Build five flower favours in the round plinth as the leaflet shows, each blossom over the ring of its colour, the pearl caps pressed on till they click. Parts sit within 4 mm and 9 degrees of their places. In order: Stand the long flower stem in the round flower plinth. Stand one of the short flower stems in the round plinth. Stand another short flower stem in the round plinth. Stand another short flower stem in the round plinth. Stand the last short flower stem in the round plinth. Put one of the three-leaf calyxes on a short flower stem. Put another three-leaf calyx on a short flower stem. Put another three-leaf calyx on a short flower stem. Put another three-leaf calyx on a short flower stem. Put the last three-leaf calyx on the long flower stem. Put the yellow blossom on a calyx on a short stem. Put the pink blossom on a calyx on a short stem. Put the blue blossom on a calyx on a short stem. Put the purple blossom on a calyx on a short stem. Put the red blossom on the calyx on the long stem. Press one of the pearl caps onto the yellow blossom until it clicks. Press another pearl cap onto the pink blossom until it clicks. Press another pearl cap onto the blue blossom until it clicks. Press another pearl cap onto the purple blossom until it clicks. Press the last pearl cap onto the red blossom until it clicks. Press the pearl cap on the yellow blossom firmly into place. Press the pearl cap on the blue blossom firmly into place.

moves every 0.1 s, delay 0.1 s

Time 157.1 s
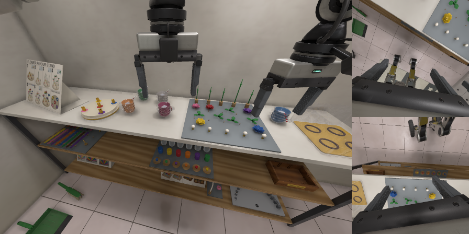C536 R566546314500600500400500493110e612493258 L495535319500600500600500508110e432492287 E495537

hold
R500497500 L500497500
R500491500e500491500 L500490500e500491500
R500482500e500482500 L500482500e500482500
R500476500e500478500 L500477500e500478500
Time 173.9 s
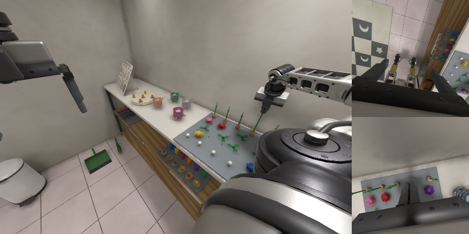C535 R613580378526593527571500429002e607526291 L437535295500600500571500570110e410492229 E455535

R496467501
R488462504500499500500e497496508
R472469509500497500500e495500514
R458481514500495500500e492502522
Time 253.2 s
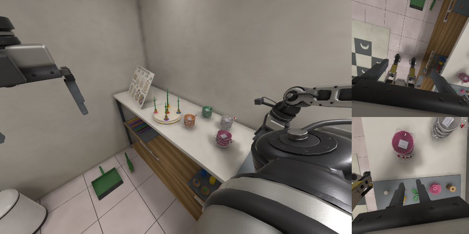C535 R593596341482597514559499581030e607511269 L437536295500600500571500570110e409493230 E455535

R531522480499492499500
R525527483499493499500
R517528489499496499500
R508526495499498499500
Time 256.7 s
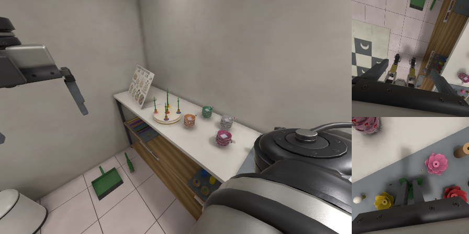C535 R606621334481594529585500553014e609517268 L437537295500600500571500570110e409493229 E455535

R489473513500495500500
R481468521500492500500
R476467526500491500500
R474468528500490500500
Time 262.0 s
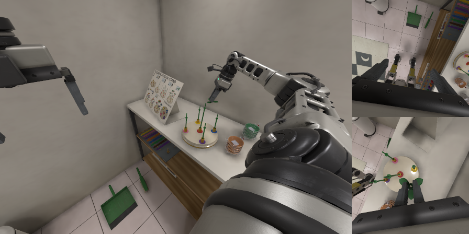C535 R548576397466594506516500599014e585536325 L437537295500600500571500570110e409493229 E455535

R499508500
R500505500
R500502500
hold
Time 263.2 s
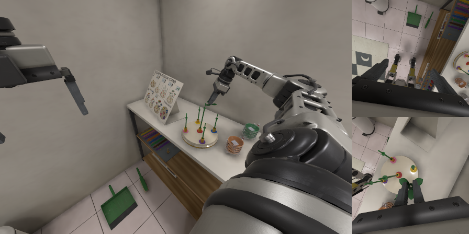C535 R545580399466594505516500599014e581541328 L437536295500600500571500570110e409493230 E455535

R476502512
R480505509
R485508507
R493507504
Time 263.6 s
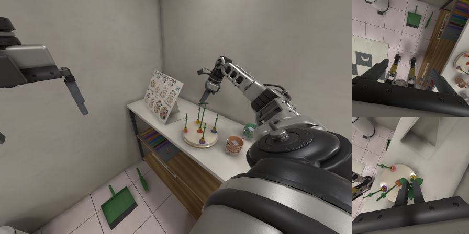C535 R536581403466594505516500599014e573547333 L437537295500600500571500570110e410493230 E455535

R498505501
R500505500
R500505500
R500505500
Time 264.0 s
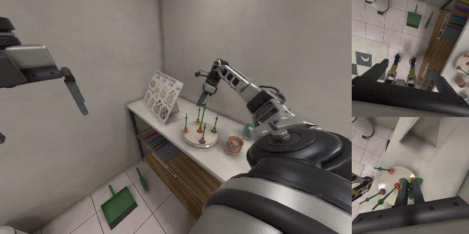C535 R535584404466594505516500599014e572548333 L437537295500600500571500570110e409493230 E455535

R500505500
R500508500
R500512500
R500515500
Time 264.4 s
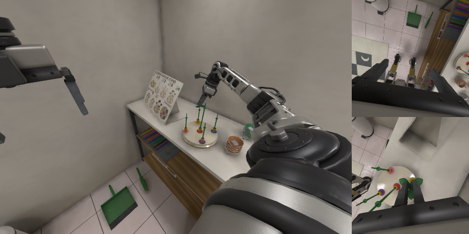C535 R535587404466594505516500599014e573549333 L437537295500600500571500570110e409493230 E455535

R500514500
R500509500
hold
R500501500
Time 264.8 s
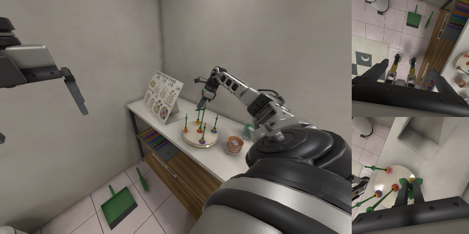C535 R535592404466594505516500599014e573550332 L437537295500600500571500570110e409493230 E455535

hold
hold
hold
R500500500500500500516
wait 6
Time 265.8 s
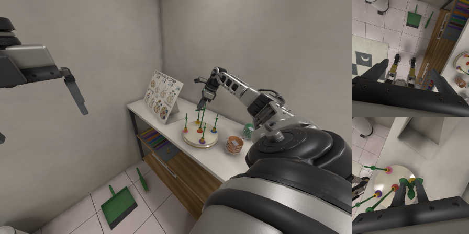C535 R535592404466594505516500599030e573550332 L437537295500600500571500570110e409493230 E455535

hold
R500499500
R500491500
R501481499
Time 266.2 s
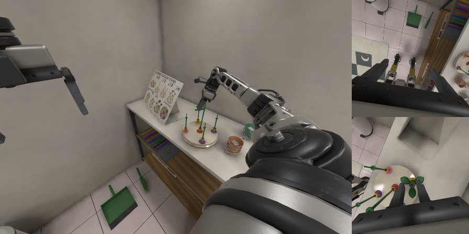C535 R535591404466594505516500599030e573549332 L437537295500600500571500570110e409493229 E455535

R509475491500502500500
R518475483500503500500
R524482476500504500500
R524491473500505500500e537436471
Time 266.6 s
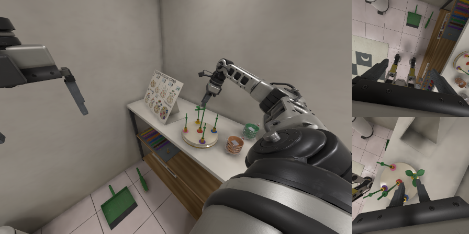C535 R541581397466594507520500598030e584538326 L437537295500600500571500570110e409493229 E455535

R525495471500506500500e526433469
R531497469500507501500e520445466
R529500471499506501500
R521500479499504501500
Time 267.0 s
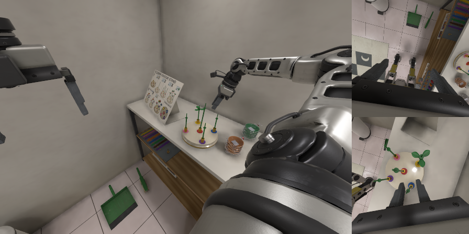C535 R553580384467594510529500596030e594514312 L437537295500600500571500570110e409493230 E455535

R512500488499502500500
hold
hold
R500501500500500500500
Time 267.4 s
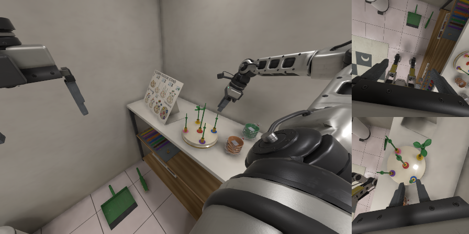C535 R556580381467594510531500595030e595511309 L437537295500600500571500570110e409493230 E455535

hold
hold
B498500500
B494500500
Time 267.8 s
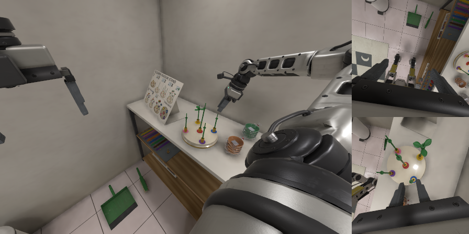C535 R556580381467594511531500595030e595511308 L437537295500600500571500570110e410493229 E455535

B488500500
B482500500
B476500500
B470500499
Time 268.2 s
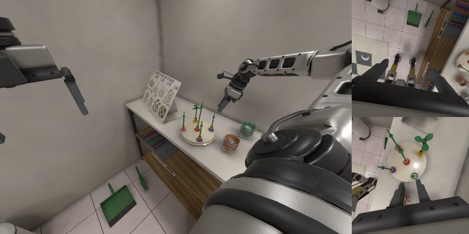C535 R556580381467594510531500595030e595511308 L437537295500600500571500570110e410493229 E455535

B465500499
B460500500
B454500500
B450500499
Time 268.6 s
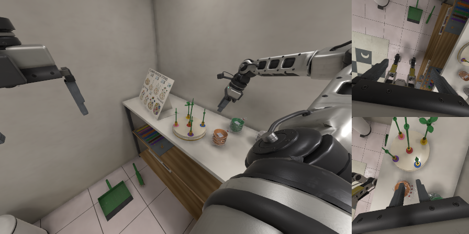C535 R556580381467594510531500595030e595511308 L437537295500600500571500570110e410493229 E455535

B446500499
B442500499
B438500499
B435500499
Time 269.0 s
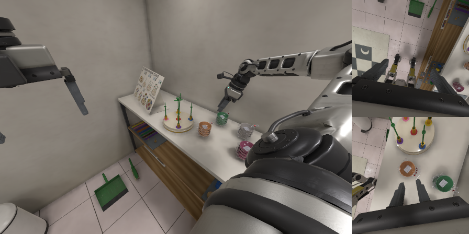C535 R556580381467594510531500595030e595511308 L437537295500600500571500570110e410493229 E455535

B433500500
B431500500
B430500499
B429500499
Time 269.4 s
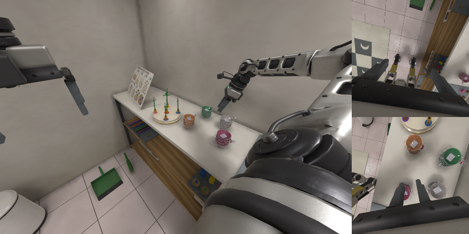C535 R556580381467594511531500595030e595511308 L437537295500600500571500570110e410493230 E455535

B428500499
B428500499
B429500499
B430500499
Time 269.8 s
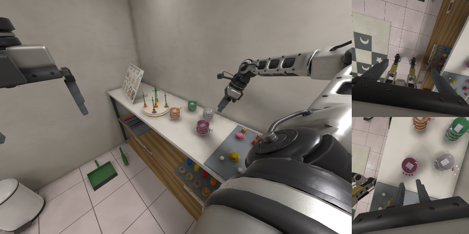C535 R556580381467594511531500595030e595511309 L437537295500600500571500570110e409493230 E455535

B431500499
B433500499
B436500499
B440500499
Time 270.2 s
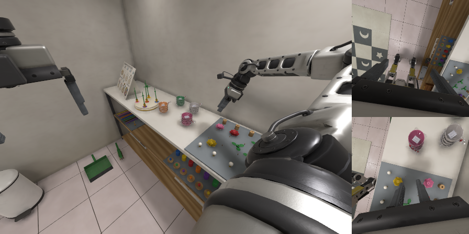C535 R556580381467594511531500595030e595511309 L437537295500600500571500570110e409493230 E455535

B443500500
B447500500
B451500499
B456500499
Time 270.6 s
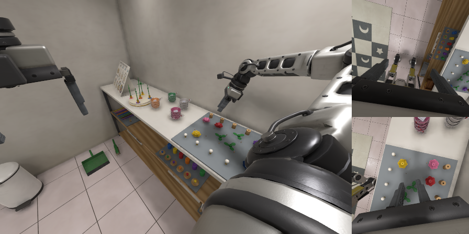C535 R556580381467594511531500595030e595511309 L437537295500600500571500570110e409493230 E455535

B461500500
B466500500
B472500500
B478500499
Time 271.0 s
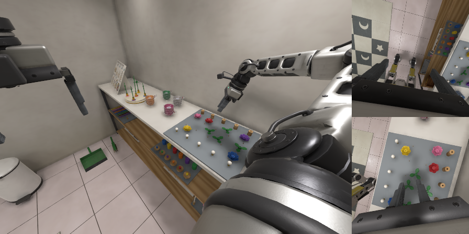C535 R556580381467594511531500595030e595511309 L437536295500600500571500570110e409493230 E455535

B484500499
B489500500
hold
hold
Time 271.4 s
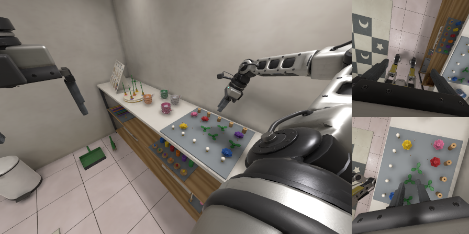C535 R556580381467594511531500595030e595511309 L437536295500600500571500570110e409493230 E455535

hold
hold
hold
hold
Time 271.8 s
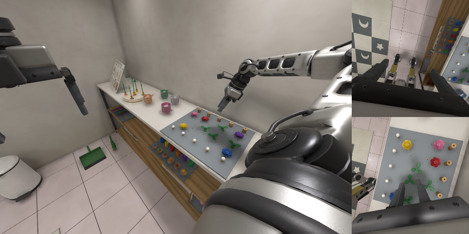C535 R556580381467594511531500595030e595511309 L437537295500600500571500570110e409493230 E455535

hold
R505506495500501500500
R511512490500503500500
R517518484500504500500
R522524479500505500500
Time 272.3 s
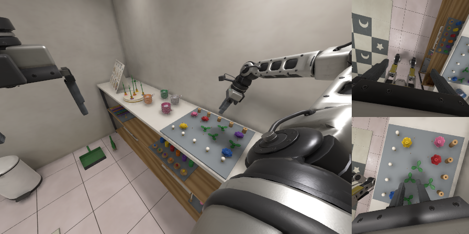C535 R559583378467594511534500594030e596509305 L437537295500600500571500570110e409493230 E455535

R524527477500506500500
R524528477500506500500
R523528478500505500500
R522528480500505500500
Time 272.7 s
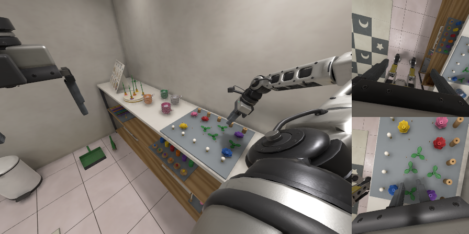C535 R570596368469594514542500591030e599508299 L437537295500600500571500570110e409493230 E455535

R519528482500505500500
R516528484500504500500
R511524490
R506520495500501499500
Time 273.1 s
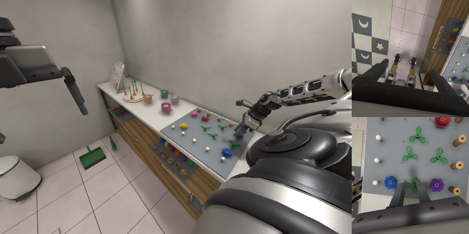C535 R577608361469594516548500588030e601511297 L437537295500600500571500570110e409493230 E455535

R502515498
R501511499
R500507500
R500505500
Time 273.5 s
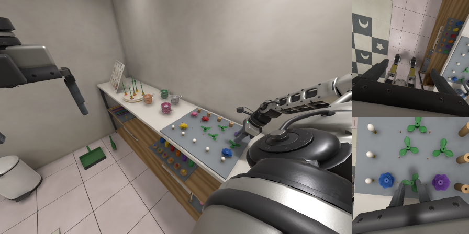C535 R579614360470594517548500588030e601513299 L437537295500600500571500570110e409493230 E455535

hold
R500501500
hold
hold
hold
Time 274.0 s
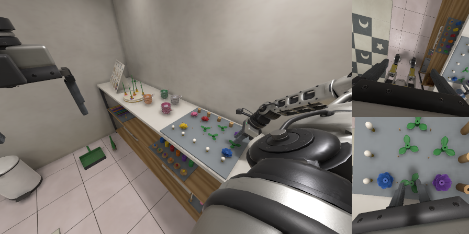C535 R578615360470594517548500588030e601513299 L437537295500600500571500570110e409493230 E455535

R499501501500504500500
R498503502500507500500
R498508502500507500500
R499513501499506500500
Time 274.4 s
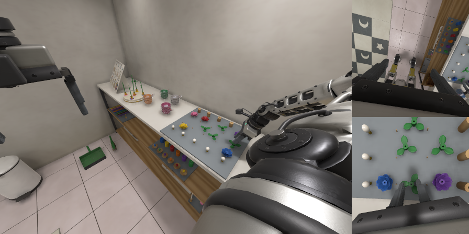C535 R578617360472594519555500583030e600513301 L437537295500600500571500570110e409493230 E455535

R500515501
R500513501
R500509500
hold
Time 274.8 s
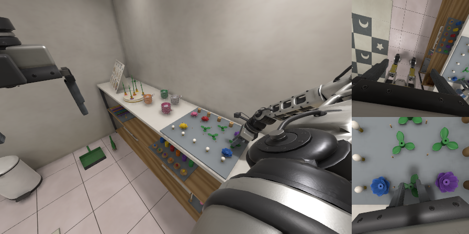C535 R578622361472594519557501582030e600516303 L437537295500600500571500570110e409493229 E455535

R500501500
R500501500500500500470
hold
hold
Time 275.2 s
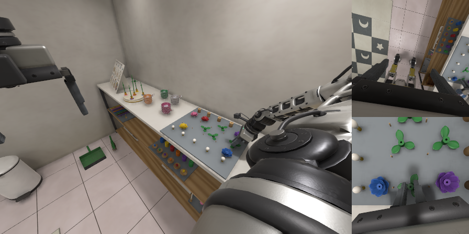C535 R578623361472594519557501582014e600516303 L437537295500600500571500570110e409493230 E455535

hold
R499498500
R496490501500501500500
R491480503500504500500
R479473510500509500500
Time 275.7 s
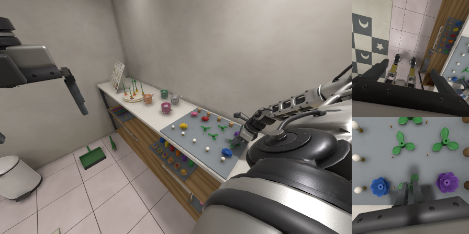C535 R577620361472594519559501581014e599513303 L437537295500600500571500570110e409493229 E455535

R467471515500514500500
R460472517500517500500
R456474518500518500500
R455475519500518501500
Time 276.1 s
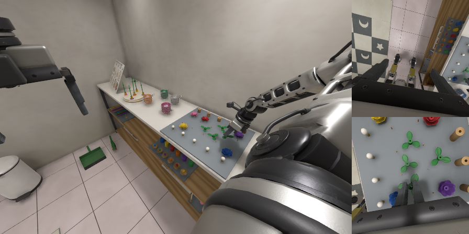C535 R562607368478594525575500566014e588500310 L437537295500600500571500570110e409493230 E455535

R455476519501518501500
R455476519501518501500
R454477518500519500500
R454477518500519500500
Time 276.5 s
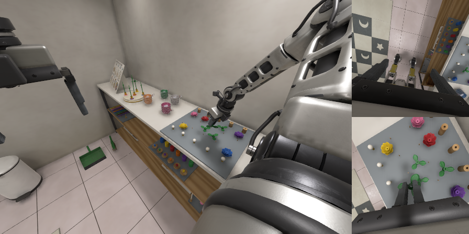C535 R542597376485594531590500544014e566487318 L437537295500600500571500570110e409493230 E455535

R455477518500518501500e457487507
R456477518500518501500e470494505
R456477518500518501500e473498506
R456476518500518500500e475502507
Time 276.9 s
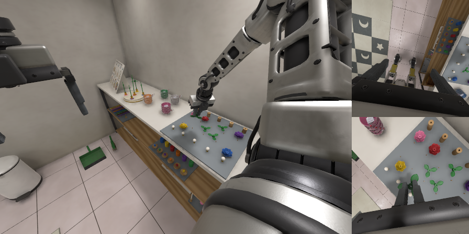C535 R522587384494594533599500517014e549484322 L437537295500600500571500570110e409493230 E455535

R456476518500518500500e477506509
R457477517500518501500e479510512
R460479516500517501500e480512513
R469484512500513500500e483512511
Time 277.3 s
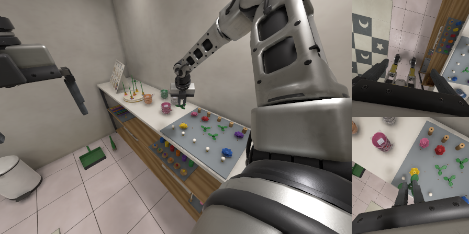C535 R503576392503594534599500490014e539487326 L437537295500600500571500570110e409493230 E455535

R479489508500509500500e488510507
R490494505e494505504
Re499501501
hold
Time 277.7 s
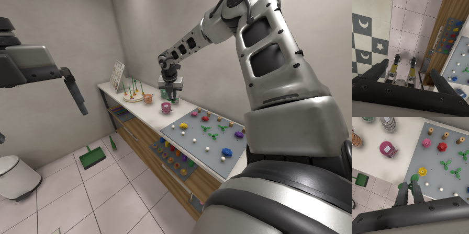C535 R495572395507594533598500479014e536490328 L437537295500600500571500570110e409493230 E455535

hold
hold
B504500500
B511500500
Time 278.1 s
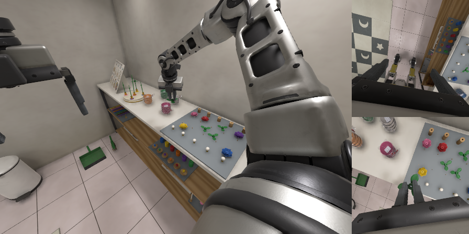C535 R495572395507594533598501479014e536490329 L437536295500600500571500570110e409493230 E455535

B518500500
B525500500
B532500500
B538500500
